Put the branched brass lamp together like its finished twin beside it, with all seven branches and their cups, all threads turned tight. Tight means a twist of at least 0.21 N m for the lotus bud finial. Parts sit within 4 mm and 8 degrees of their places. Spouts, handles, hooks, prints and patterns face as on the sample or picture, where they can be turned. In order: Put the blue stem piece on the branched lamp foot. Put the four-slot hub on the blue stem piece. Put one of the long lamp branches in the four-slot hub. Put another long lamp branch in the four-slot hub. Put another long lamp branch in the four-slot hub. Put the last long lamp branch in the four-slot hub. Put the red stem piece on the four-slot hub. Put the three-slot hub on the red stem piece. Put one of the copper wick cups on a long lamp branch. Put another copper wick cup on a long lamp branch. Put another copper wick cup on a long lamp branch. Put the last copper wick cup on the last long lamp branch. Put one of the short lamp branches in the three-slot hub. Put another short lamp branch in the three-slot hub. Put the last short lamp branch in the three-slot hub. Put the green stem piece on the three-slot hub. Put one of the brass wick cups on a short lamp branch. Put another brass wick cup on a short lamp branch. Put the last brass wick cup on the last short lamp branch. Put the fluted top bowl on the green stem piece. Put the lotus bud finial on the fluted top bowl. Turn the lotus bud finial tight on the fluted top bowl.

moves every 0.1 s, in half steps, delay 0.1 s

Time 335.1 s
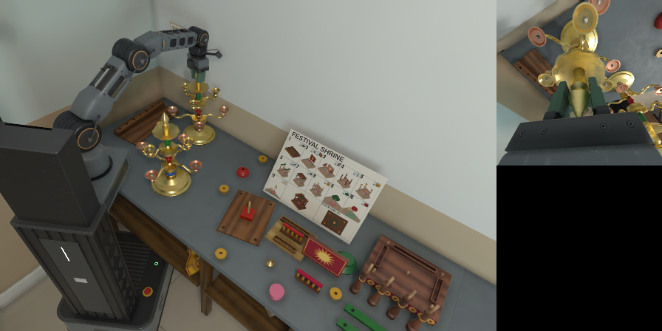C545 R460697584500600500563500422031e411640516

R497500501500588500500
R497500501500610500500
R497500501500616500500
R496500503500616500500
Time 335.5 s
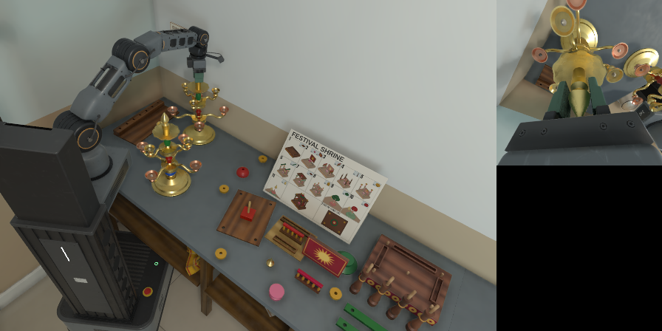C545 R460697584500600500516500401031e411639516

R498500503500616500500
R498500503500614500500
R498500503500616500500
R498500503500616500500
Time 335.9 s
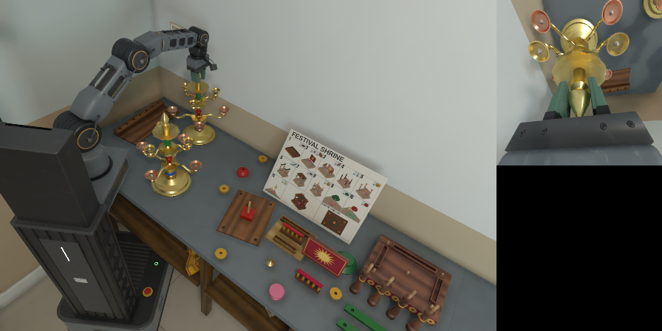C545 R460697584500600501438500422031e411639516

R498500503500616500500
R498498503500616500500
R498498503500614500500
R500498504500614500500
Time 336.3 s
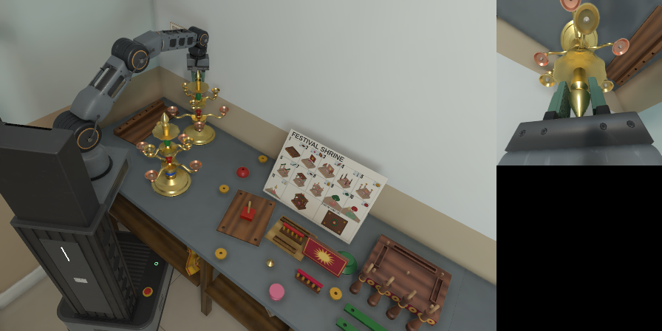C545 R460697584500600500400500494031e411639516

R500498504500616500500
R500498504500616500500
R500498504500616500500
R500498504500616500500
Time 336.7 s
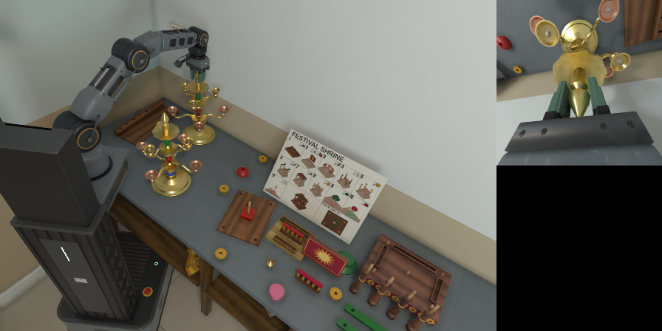C545 R460697584500600500428500570031e411639516

R498498503500616500500
R498500503500616500500
R498500503500616500500
R498500503500618500500
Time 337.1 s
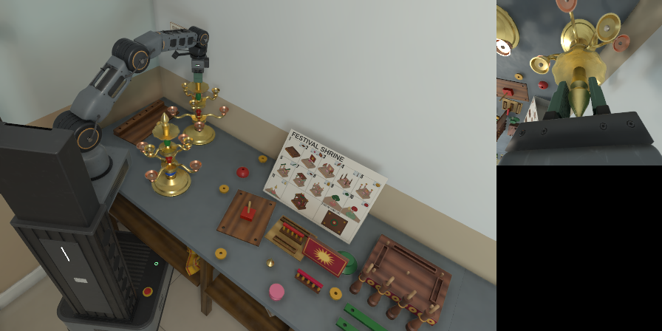C545 R460697584500600500492500600032e411639516

R499500502500618500500
R501500503498618499500
R501498503498612499500
R499498502501584498500
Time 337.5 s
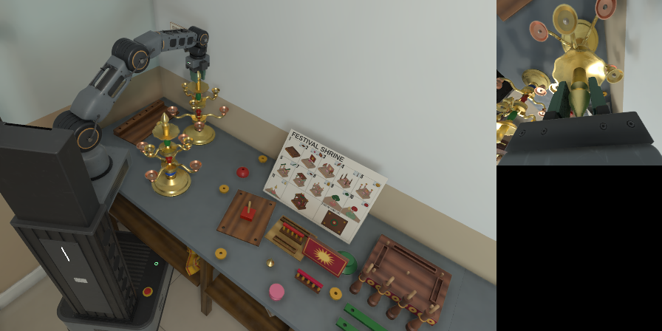C545 R460697584500600500569500572031e411640516

R500500500501554498500
R500500500500530500500
R500500500500518500500
hold
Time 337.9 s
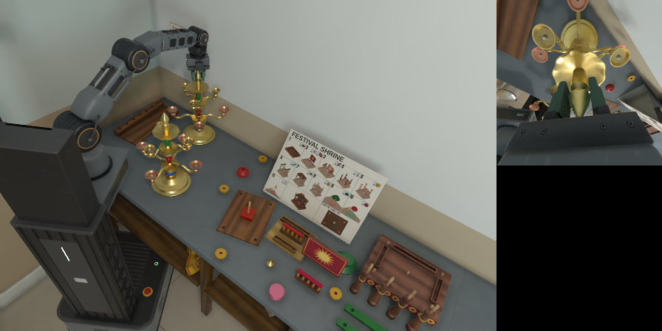C545 R460697585500600500597500526031e411640516

R501500498500504500500
hold
hold
R498500499500520500500
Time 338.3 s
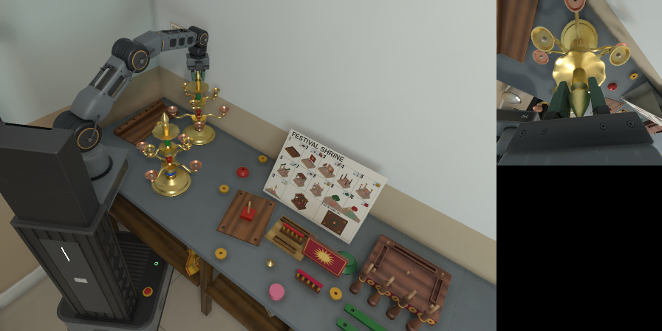C545 R460697585500600500597500523031e411639516

R498500499500540500500
R498500499500550500500
R500500500500548500500
R500500500500544500500
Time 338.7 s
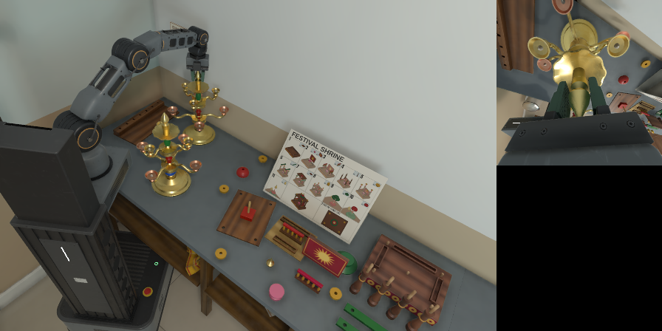C545 R460697585500600500600500496031e411639516

R500500500500540500500
R500500500500530500500
R498500499500518500500
hold
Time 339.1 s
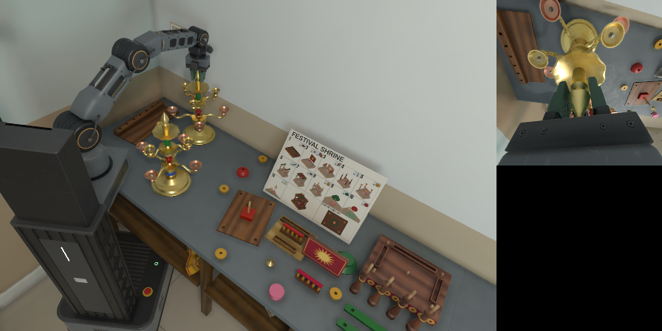C545 R460697585500600500596500473032e411639516

hold
R499500502500504500500
R499500502500506500500
hold
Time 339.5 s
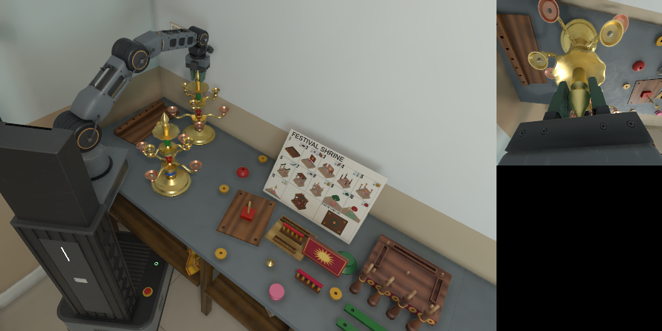C545 R460697585500600500595500469031e411639516

hold
R497500501500504500500
R497500501500506500500
R498500499500506500500
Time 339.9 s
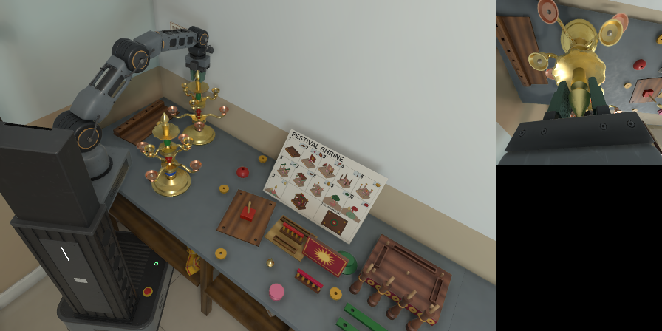C545 R460697585500600500595500467031e411639516

hold
hold
R497500501499502502510
R497500501499500502509
